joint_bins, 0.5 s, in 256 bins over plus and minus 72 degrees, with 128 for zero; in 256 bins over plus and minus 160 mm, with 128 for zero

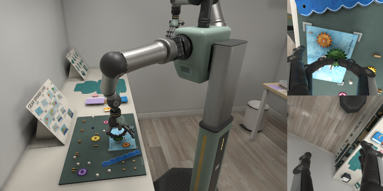R joints -33 147 29 79 -81 48 24, 556 -404 488, 0 0 -100, 0 100 0, 126, tips 0 -75 145, 23 74 147, 0 74 147, -23 74 147. L joints 69 96 -114 122 -50 -17 -11, 236 454 49, -3 -5 -100, 48 88 -5, 8, tips 0 15 129, 23 -83 143, 0 -10 131, -23 -91 138. Torso joints 831. Base. Camera -521 987 744, 65 -63 -42, -69 -72 1

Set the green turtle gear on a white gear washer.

128 128 128 128 128 128 128 255 128 128 128 128 128 128 128 128 128 128 128 128 131 129 124 128 130 127 126 0 128 128 128 128 128 128 128 128 128 128 128 128 128 128 128 128
